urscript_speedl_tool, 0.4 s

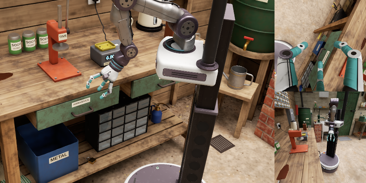R -102 904 1408, -54 82 -18, -62 -24 75, 70, tips 0 -40 123, 37 21 123, -37 21 123. Camera 1865, 4 54 84, 100 -8 0

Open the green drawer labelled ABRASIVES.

speedl(in_tool([-0.119, 0.054, 0.142, -0.31, 0.20, -0.02]), a=5)
rq_move(139)
set_thumb([0.000, 0.016, 0.000])
set_index([-0.013, -0.007, 0.000])
set_middle([0.013, -0.007, 0.000])
